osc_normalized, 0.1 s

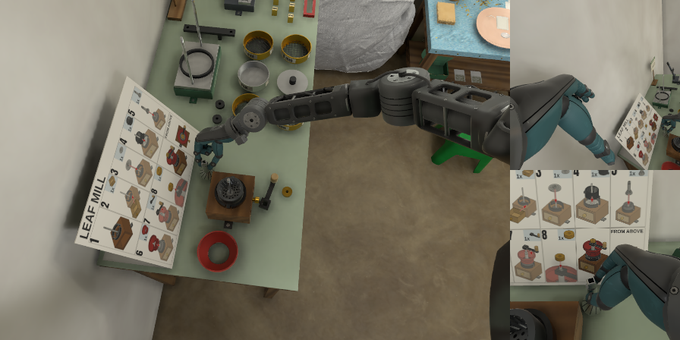R 624 -388 61, 16 53 -83, 96 -27 1, 5, tips 15 31 124, 17 59 126, 7 44 68, -10 40 60. L 650 40 703, 3 -33 -94, -77 60 -23, 96, tips 15 12 123, 21 -106 124, 4 -106 125, -13 -107 122. Camera 439 7 1022, 4 -38 -92, -99 -12 1

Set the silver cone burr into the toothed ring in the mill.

[0.005, -0.004, 0.037, 0.000, 0.000, 0.000, 1.00, 0.000, 0.000, 0.000, 0.000, 0.000, 0.000, 0.000, 0.000, -0.009, 0.000, 0.003, -0.009, 0.000, 0.000, 0.000, 0.000, 0.000, 0.000, -1.00, 0.000, 0.000, 0.000, 0.000, 0.000, 0.000, 0.000, 0.000, 0.000, 0.000, 0.000, 0.000]
